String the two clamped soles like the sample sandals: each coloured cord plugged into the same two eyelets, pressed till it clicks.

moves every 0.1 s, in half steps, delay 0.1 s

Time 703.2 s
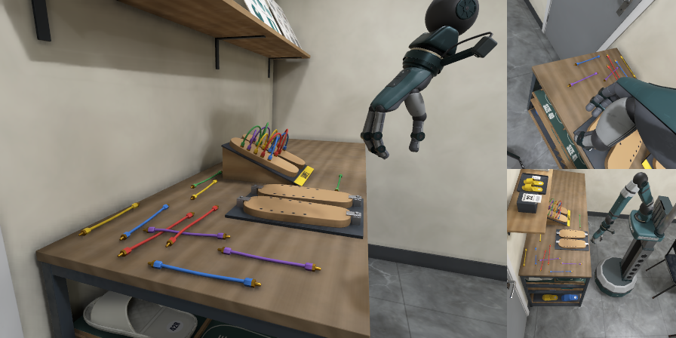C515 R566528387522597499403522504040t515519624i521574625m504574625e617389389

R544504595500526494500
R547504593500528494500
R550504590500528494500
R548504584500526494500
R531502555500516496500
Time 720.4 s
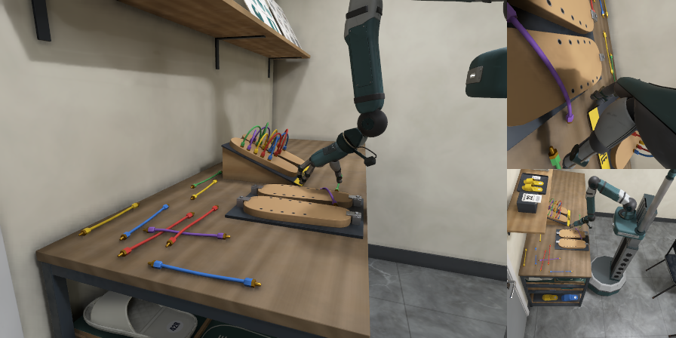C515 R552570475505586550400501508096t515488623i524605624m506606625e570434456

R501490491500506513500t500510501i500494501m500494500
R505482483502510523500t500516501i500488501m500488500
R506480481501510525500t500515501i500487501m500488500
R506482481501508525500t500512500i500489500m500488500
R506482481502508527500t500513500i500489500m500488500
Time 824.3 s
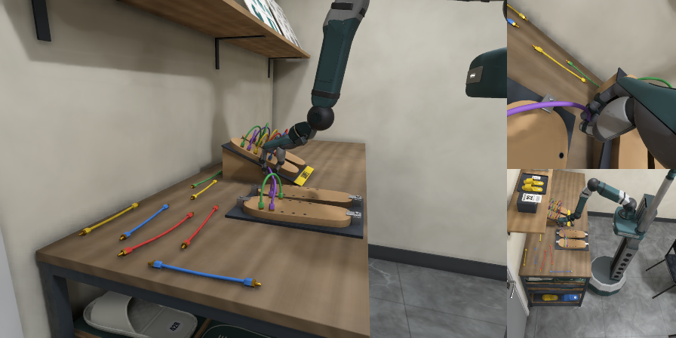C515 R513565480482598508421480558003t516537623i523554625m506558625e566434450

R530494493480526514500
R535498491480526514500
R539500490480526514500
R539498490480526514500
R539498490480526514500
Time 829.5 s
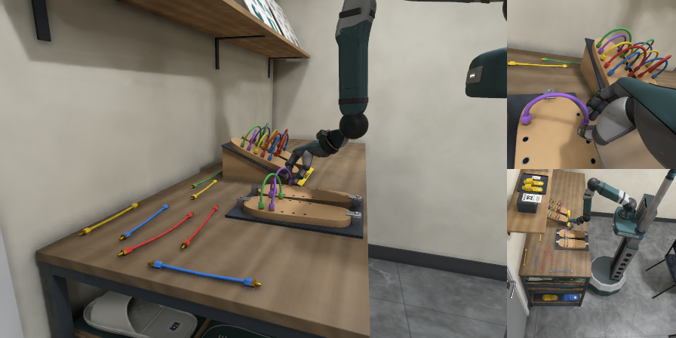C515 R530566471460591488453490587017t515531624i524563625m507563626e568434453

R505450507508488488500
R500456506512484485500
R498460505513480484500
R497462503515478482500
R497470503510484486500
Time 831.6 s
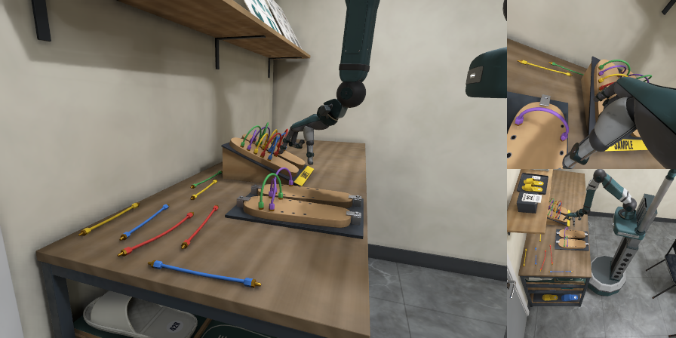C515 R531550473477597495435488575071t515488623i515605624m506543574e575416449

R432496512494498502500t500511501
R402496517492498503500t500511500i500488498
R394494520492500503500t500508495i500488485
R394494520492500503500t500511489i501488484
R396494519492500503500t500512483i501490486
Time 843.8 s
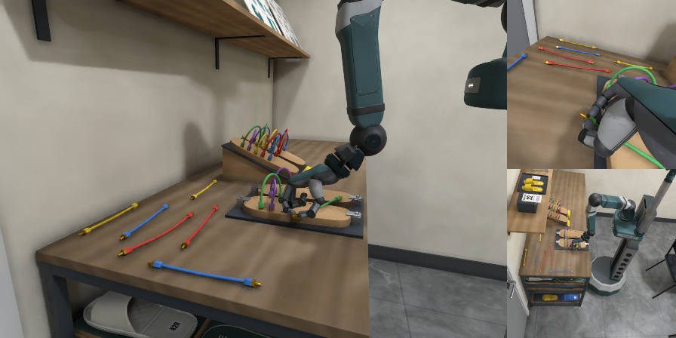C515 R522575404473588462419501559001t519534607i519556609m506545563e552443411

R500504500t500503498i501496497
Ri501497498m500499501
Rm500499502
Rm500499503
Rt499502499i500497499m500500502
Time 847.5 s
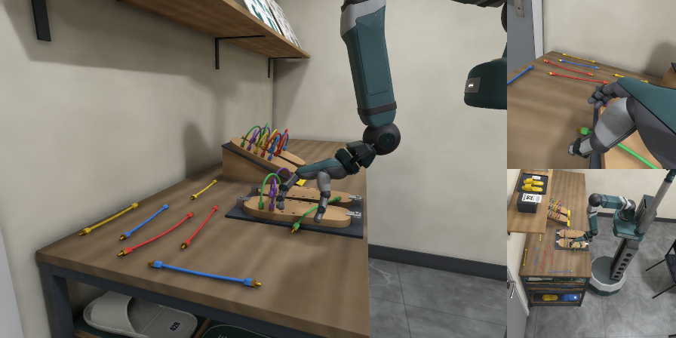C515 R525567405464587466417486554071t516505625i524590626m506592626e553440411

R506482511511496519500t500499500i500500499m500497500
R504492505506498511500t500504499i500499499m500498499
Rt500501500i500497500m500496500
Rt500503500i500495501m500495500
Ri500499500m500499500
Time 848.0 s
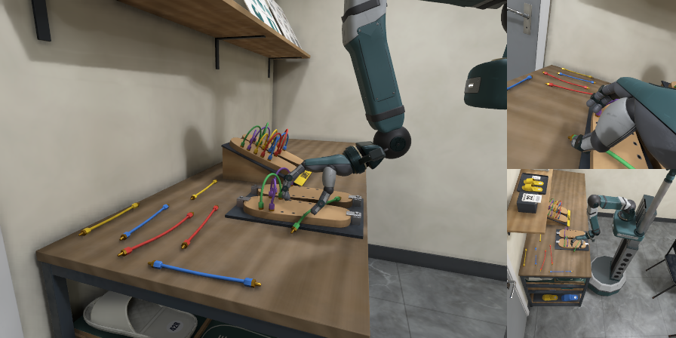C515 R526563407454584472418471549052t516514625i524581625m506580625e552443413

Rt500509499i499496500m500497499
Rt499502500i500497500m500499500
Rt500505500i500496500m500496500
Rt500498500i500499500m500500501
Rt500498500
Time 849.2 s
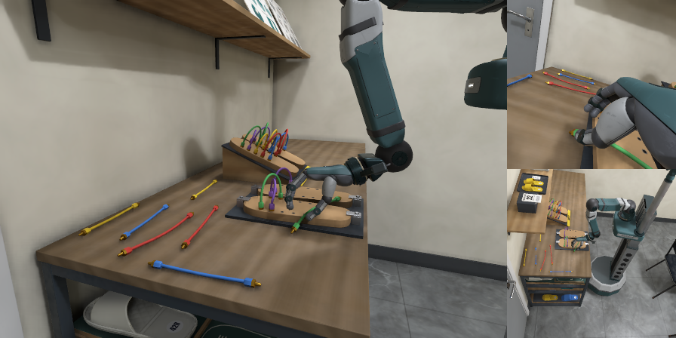C515 R526569408448582474420464548034t515522625i524571626m506572625e550451413

R495536498i500495500m500495500
R492524496i500496500m500495500
R493512498t500502499
R497504499500500500500t500509497i500494498m500494498
Rt501515496i499491498m500492497
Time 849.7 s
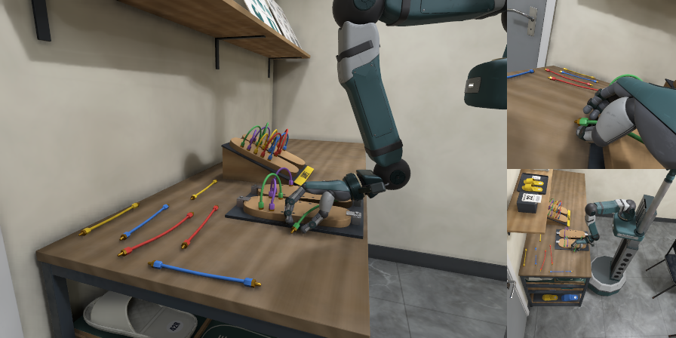C515 R524576407446580474420461546022t516529624i524566625m506566625e549462412

Rt501516496i499491498m500492497
Rm500494498
Rt499488504i501506502m500506503
Rt498485504i501506502m500508504
R501500502t498484503i501507501m500509503
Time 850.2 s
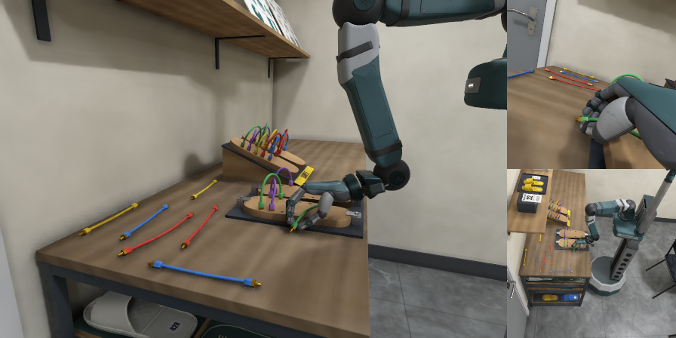C515 R524576407446580474420461546012t516535623i524563625m506561624e549462412

Rt499493501i500502500m500503501
Ri500499499m500500499
Rt498495501m500498499
Ri500499500
Rt499503500i500496500m500495500
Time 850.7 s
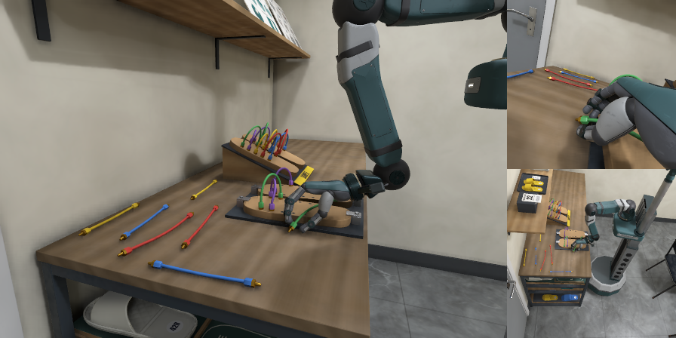C515 R524576407446580474420461547021t516529624i524566625m506566625e549462412

Rt499504500m500495500
Rt499504500i500495500m500495500
R500500500t499504500i500495500m500495500
Rt499504500i500495500m500495500
Rt500504500i500495500m500495500
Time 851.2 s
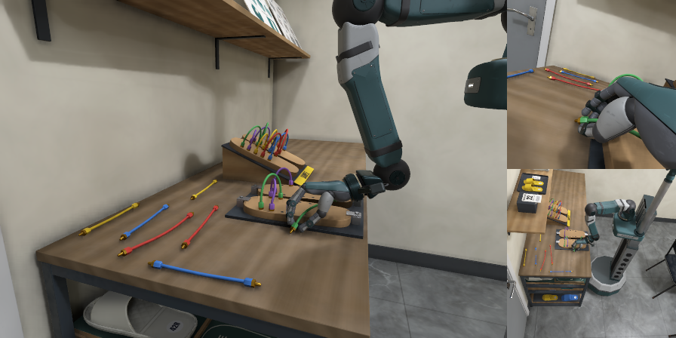C515 R524576407446580474420461547010t515534624i524560625m506559626e549462412

Rt500505500i500495500m500494500
Rt500501500i499499500m500499500
Rt501507498i499497499m500498498
Rt501513495i498495497m500496496
Rt502517494i498492497m499493496
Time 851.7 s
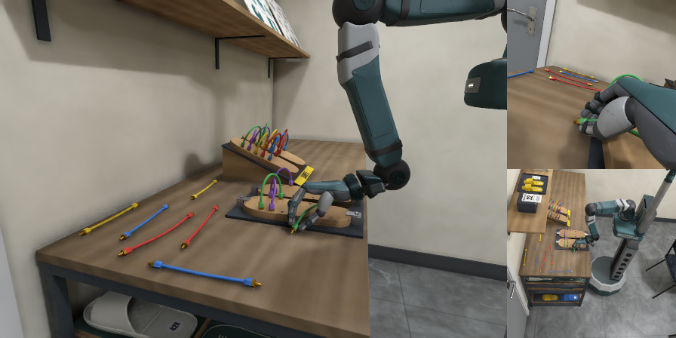C515 R524576407446580474420461547005t515536625i524557626m506556625e549462412

Ri498491497m499492497
hold
hold
hold
R499472503501500497500
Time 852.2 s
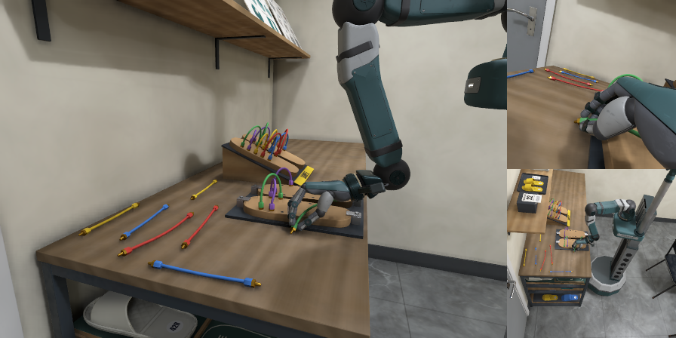C515 R524576407446580474420461547002t516538624i524556625m506554625e549462412

R499440509504500492500
R501416519505502483500
R500402530508502476500
R501396536509502471500
R501396538509502471500
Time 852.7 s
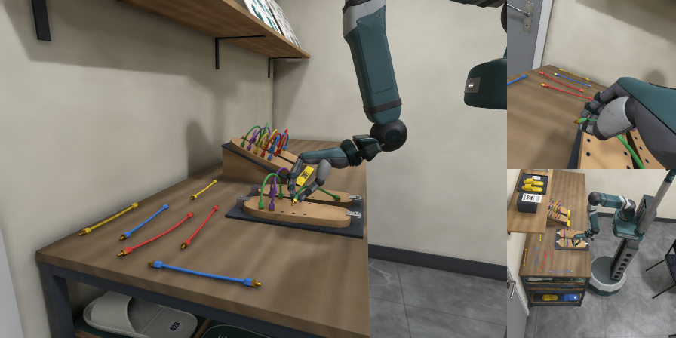C515 R524557412457588479416470546002t516538624i524556625m506554625e553438415

R502402546508502469500
R503414559507506472500
R506440579504512477500
R508468597502518482500
R510488607501522485500
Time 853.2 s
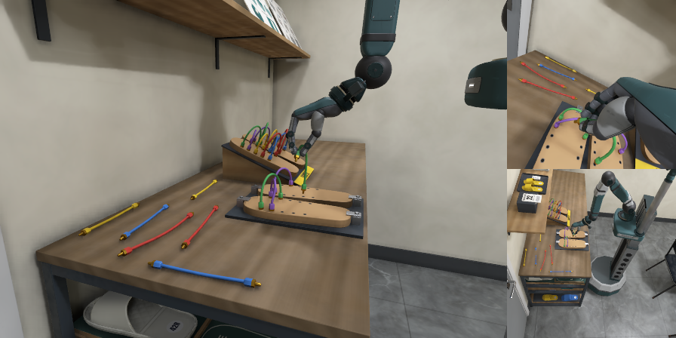C515 R527536431479597486415490552002t516538624i524556625m506554625e578402422

R511500611500524489500
R512508608503520490500
R512518600505514492500
R505538566514500497500
R500558528522484501500
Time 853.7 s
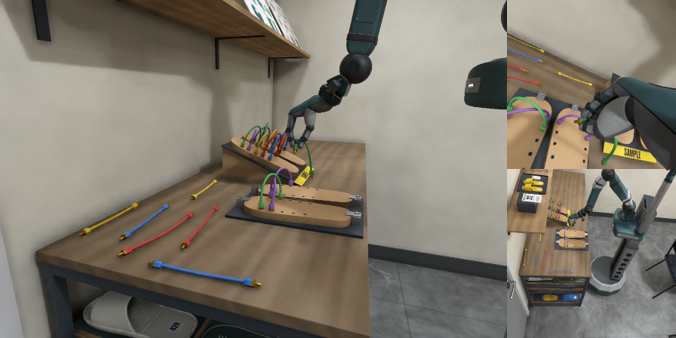C515 R529540455485599492422494563002t516538624i524556625m506554625e580405434

R497566499527476503500
R495560487526474501500
R495544487525472499500
R495532487524472495500
R493526486523472494500
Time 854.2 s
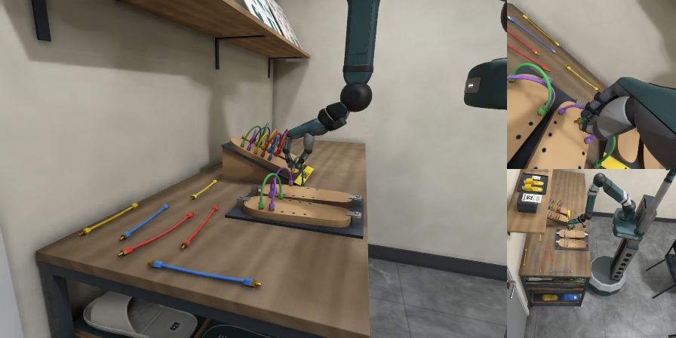C515 R528554454486598511410483539002t516538624i524556625m506554625e569419437

R493524486523472494500
R493524488523472494500
R493524488524472495500
R495524487524474495500
R493524488523474494500
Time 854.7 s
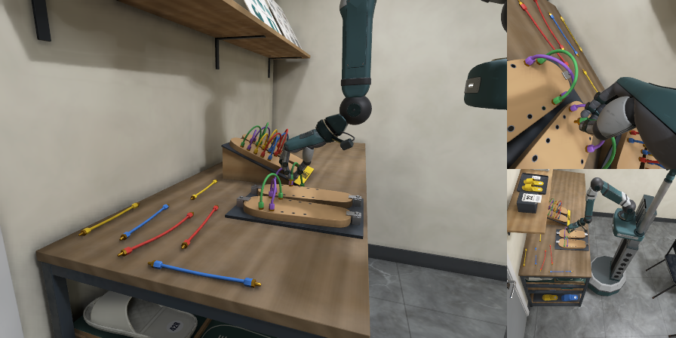C515 R526560452487595527403482514002t516538624i524556625m506554625e565424436

R488524490521476492500
R484524491515480494500
R488522496509488497500
R495520498
R497512499
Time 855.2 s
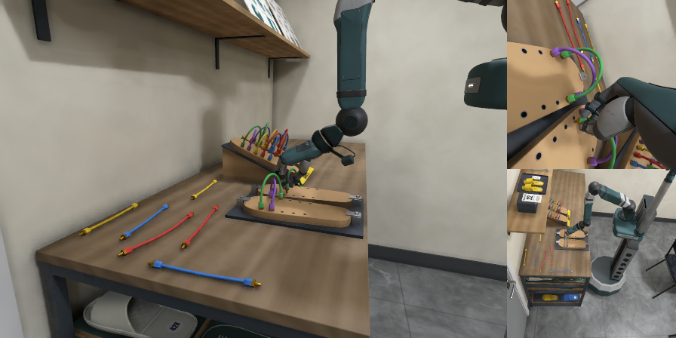C515 R523566450486591539401487495002t516538624i524556625m506554625e561432434

hold
hold
hold
hold
hold
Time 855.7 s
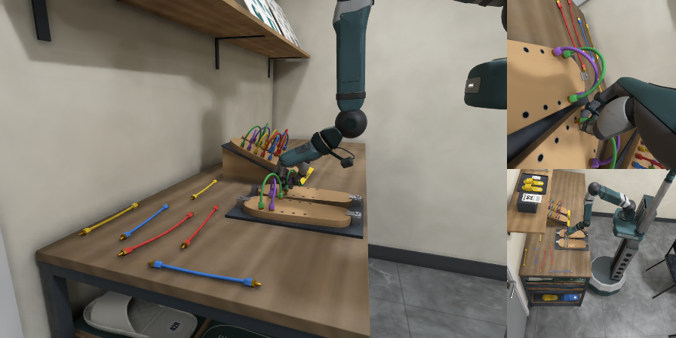C515 R523566450486591539401486495002t516538624i524556625m506554625e560433434

hold
R502496499
R500492500
R493492498
R490496497500498500500
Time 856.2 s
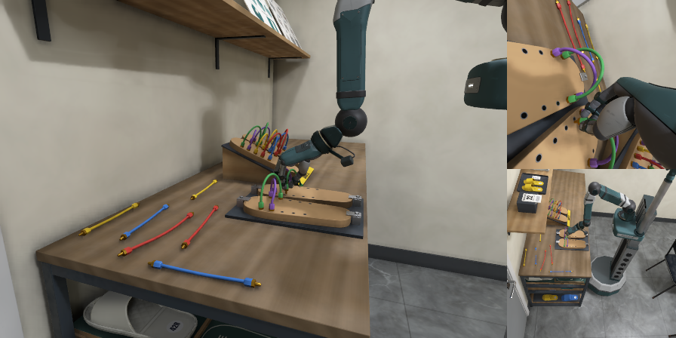C515 R523565450486591538401487495002t516538624i524556625m506554625e561431434

R491504499
R496510500
R500508500
R500504500
hold
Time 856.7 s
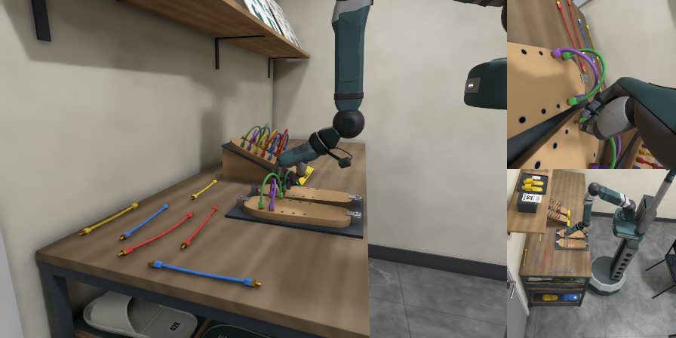C515 R522567450485591538401486494002t516538624i524556625m506554625e560433434

hold
R502506499504496499500t502518493i498491496m500492496
R501512497508492497500t502523490i498488495m500489494
R500516496506492498500t502524490
R500518496
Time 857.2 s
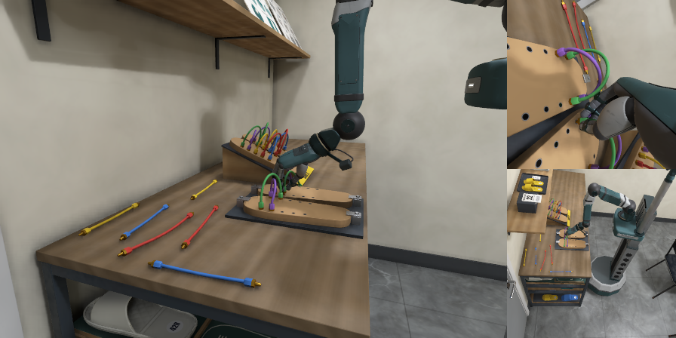C515 R521567449485590541401488490001t516539624i524555625m507554625e560434433

R502518499
R501518502499500498500m498489495
R503520503
R505518502
R504514500
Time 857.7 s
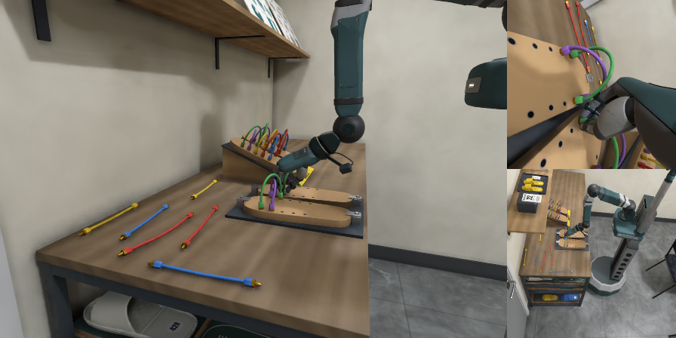C515 R522569449484590542401488490000t515539624i525555625m506554624e559436434

R502514499
R500506500
R500500500
R500498500
R500500500500500500500
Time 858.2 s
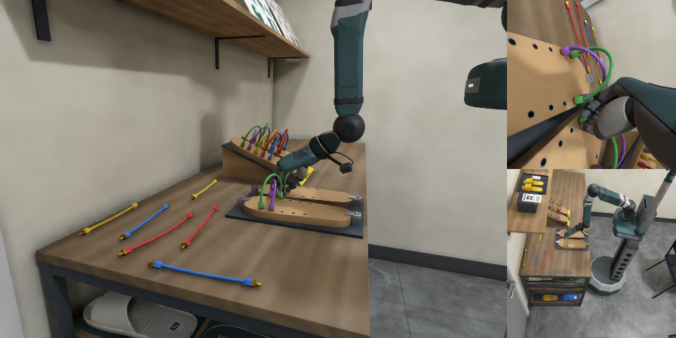C515 R522569449485590541401488490000t515539624i525554625m506554625e559435434

R500500500
Rt502520492i497491497m499490496
Rt502521491m499490495
Rt502514495i498495498m500495497
Rt501500498i500504499m501505499
Rt500490500i499510500m501511500
Rt500489500i499511500m500512500
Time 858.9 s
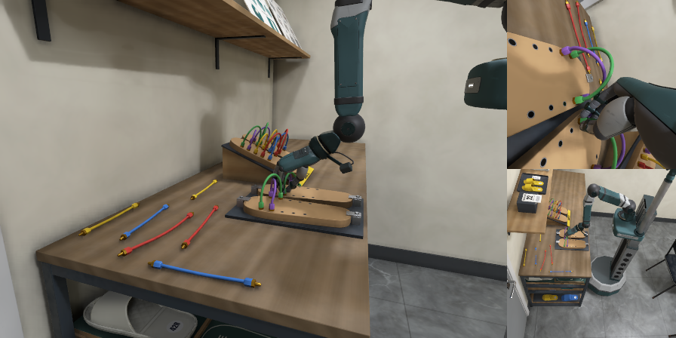C515 R522569449485590541401488490002t515538624i525556625m506555625e559435434

Rt500489501i500510501m500511501
Rt500495501i500506500m500507501
Ri500504500m500506501
R498496501t500501500
R500474496500498500500t500501500i500500501m500505502
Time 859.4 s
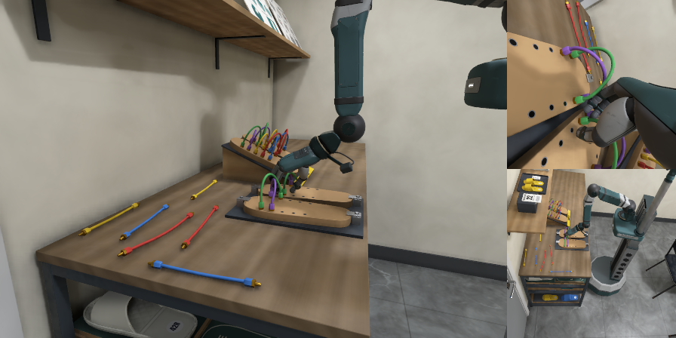C515 R522569449485590541401488490025t515527625i524568625m506566624e559435434

R504450492
R511426507498502494500i500497500m500501501
R517416528494510489500m500497500
R523430556489518483500i500498499m500496499
R528454575487522477500i500499500
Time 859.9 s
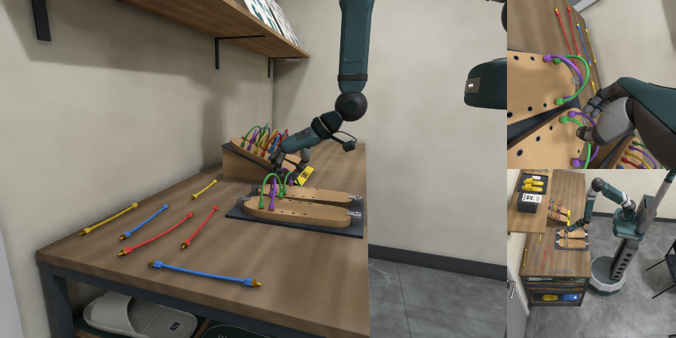C515 R524553452491591539400493494025t515528625i524567625m506569626e569416433

R528484586485524476500
R528510588485524476500m500499500
R527538578486522480500
R524558564488518485500
R518570549491514488500
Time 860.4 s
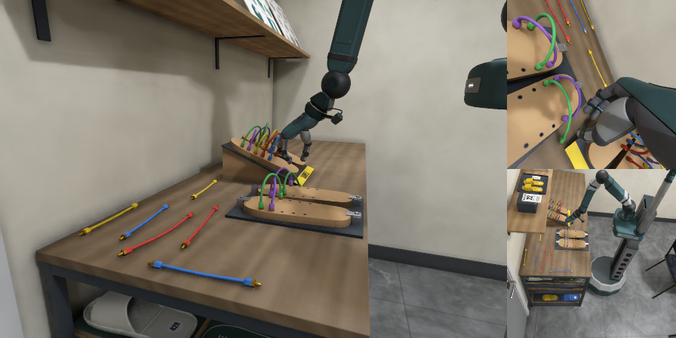C515 R533555472517595526402513514023t515528625i524566626m506566625e575417445

R513568536495510491500
R510542520
R505516507499502498500
hold
hold
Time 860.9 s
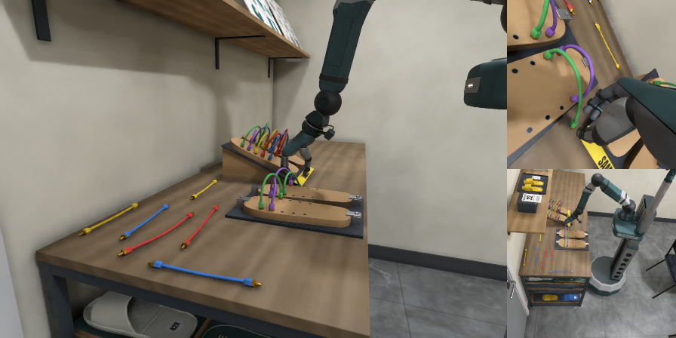C515 R535566478523595521404519520023t515528625i524566626m506566625e573425450

R501520502500506504500
R501540502498510507500
R503542503498508505500
R503532503
R503516501
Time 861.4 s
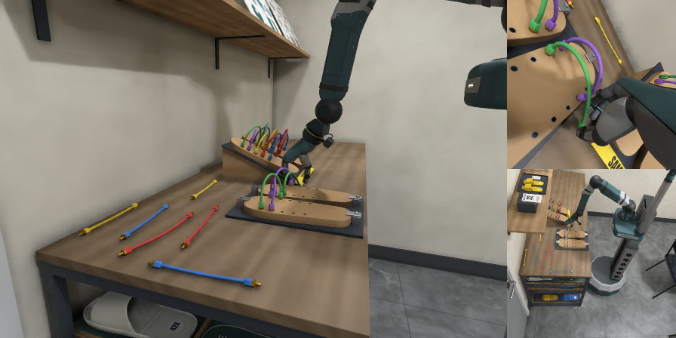C515 R535572478522596519404517524023t515528625i524566626m506566625e571431452

R501506502500500500500
R500500500
hold
Rt500505500i500494500m500495500
hold
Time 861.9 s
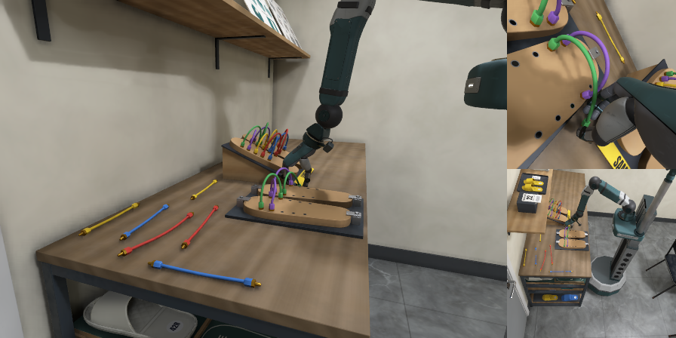C515 R536574478521596518405517525023t515528625i524566626m506566625e570433452

Rt500505500i500494500m500495500
Rt500505500i500494500m500495500
Rt500505500i500494500m500495500
Rt500505500i500494500m500495500
Rt500501500i500493500m500494500
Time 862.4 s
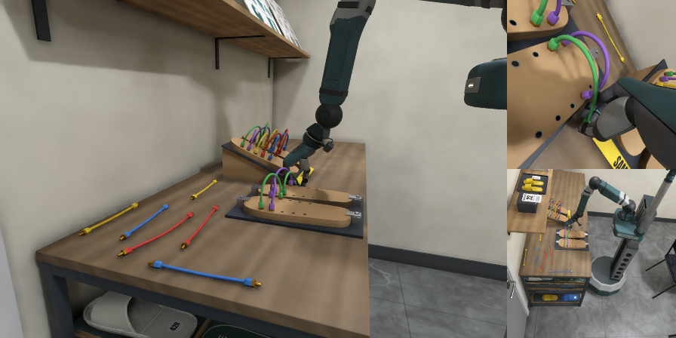C515 R536574478521596518405517525007t515535625i524557626m506558626e570433452

Rt500504499i499497499m500498499
Rt501510496i499496497m500497497
Rt501516495i498492496m500493496
hold
Ri498493498
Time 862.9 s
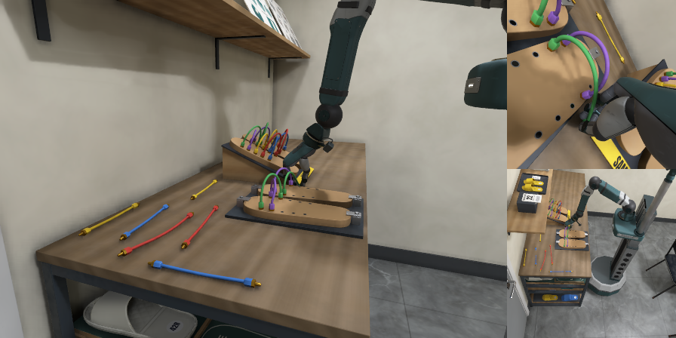C515 R536574478521596518405517525002t516537624i524553625m507556625e570433452

Ri498494498
Rm499493497
hold
hold
hold
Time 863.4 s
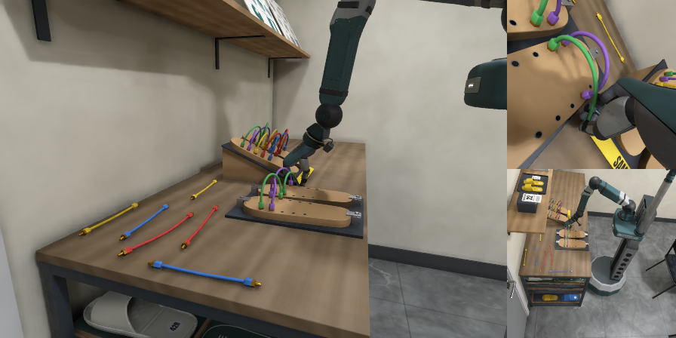C515 R536574478521596518405517525002t516537624i524553626m506556625e570433452

hold
R500502500
hold
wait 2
Rt500509497i499498498m500496498
Rt500499499i500506500m500503499
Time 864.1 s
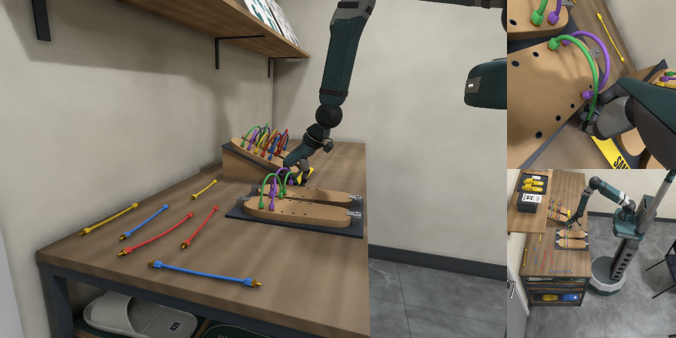C515 R536574478521596518405517525002t516537624i524553626m506556625e570433452

Rt499493500i501512501m500508500
R500500500t499492500i501510500m500508500
Rt499492500i499508499m500507500
Rt500497500i499502499m500502500
hold
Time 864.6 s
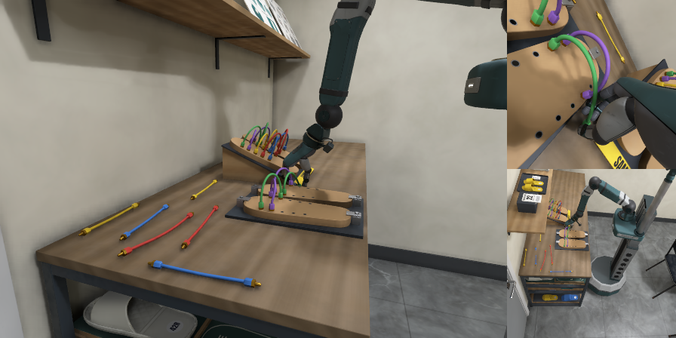C515 R536575478521596518405517525019t515530624i525564625m506564625e570433452

hold
R501502502
R501504504
hold
hold
hold
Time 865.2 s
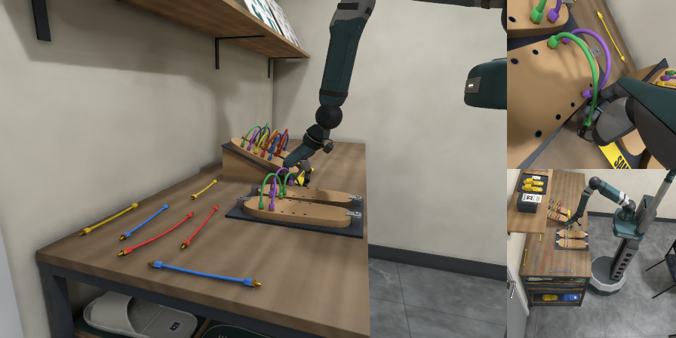C515 R536575479522596519405517525020t515529624i524564625m506565625e570433453

Rt500505500i500496500m500495500
hold
Rt500505500i500496500m500495500
Rt500504500i500496500m500495500
Rt500504500i500496500m500495500
Rt500504500i500496500m500495500
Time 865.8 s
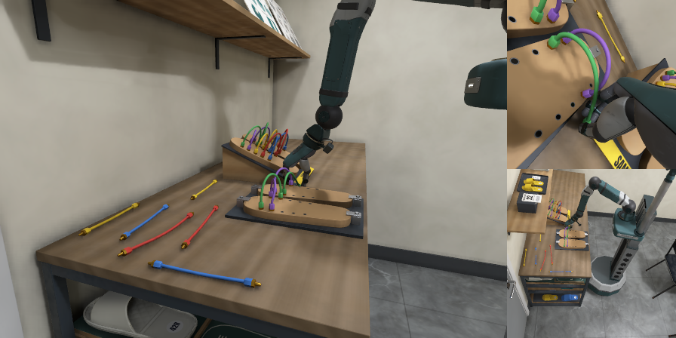C515 R536575479522596519405517525008t515535625i524558625m506558626e570433453

Rt500499500i500496500m500501500
Ri500495500m500501499
Rt500506498i499499499m500496498
Rt501513496i499498498m500493497
Ri499499499m500494499
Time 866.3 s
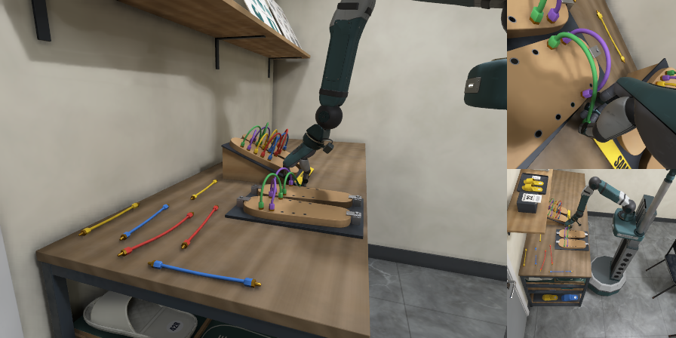C515 R536575479522596519405517525006t515535624i524556625m507556625e570433453

Rt501512497i499497499m499494498
Rt501511497i499495499
Rm499493497
Ri499495498
Rt500511496
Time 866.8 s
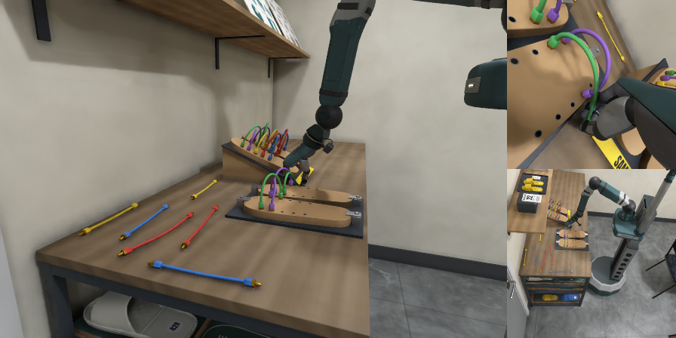C515 R536575479522596519405517525003t516537624i524556625m506556626e570433453

hold
R502490499499504503500
R502474499498510507500
R501464497496518512500
R502466493494524517500
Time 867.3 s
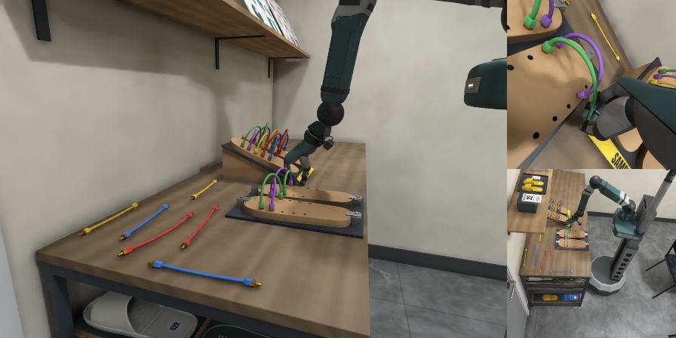C515 R536570478518597516406512531003t516538624i524556625m506556626e572429452

R504470492492528520500
R502470493491530522500
R504472492491528522500
R504472492491528522500
R500474494491528522500
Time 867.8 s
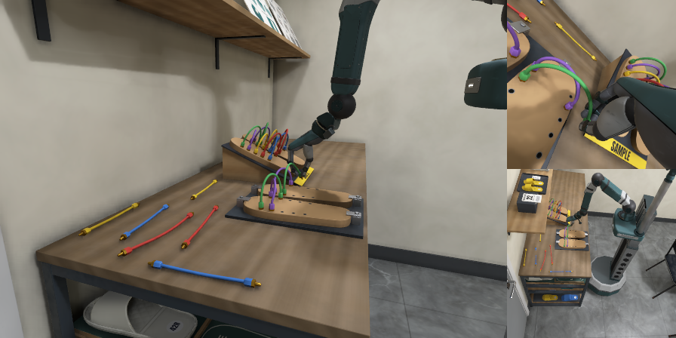C515 R536563476501600506416498555003t516538624i524556625m506556626e574424451

R495478498489526523500
R487486500490526525500
R478494504490524525500
R470498507488524526500
R467498510488524526500
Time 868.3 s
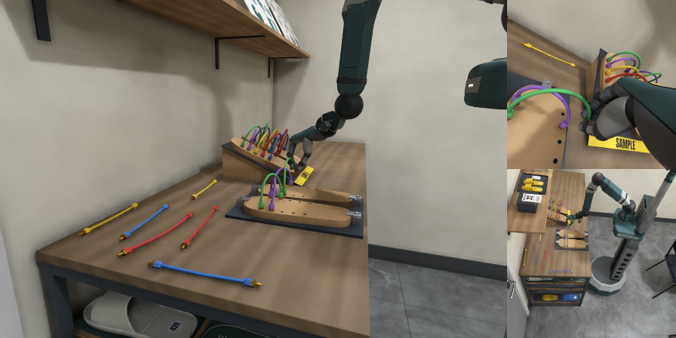C515 R531559476479598498433487573003t516538624i524556625m506556626e574425451

R469500509488522526500
R469500507486522526500
R472508506488520524500
R476520505489516521500
R485526495493510515500
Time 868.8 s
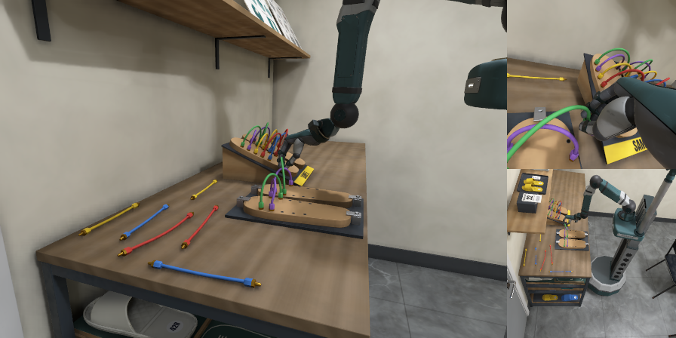C515 R523560478458591493450483585003t516537624i524556625m506556626e571430452

R498526484496502508500
R506522481
R506522487500498500500
R504518494
hold
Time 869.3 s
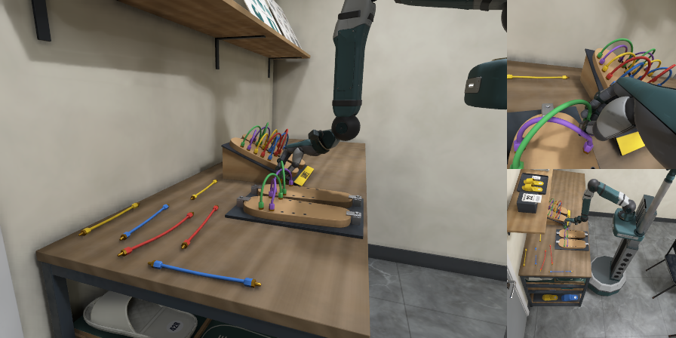C515 R522566474454588492453483587003t516538624i524556625m506556626e568438452

Rm500493497
Rt500513495i499495498m500492496
Rt501515495i499494498m500491496
R500498500
R500494500
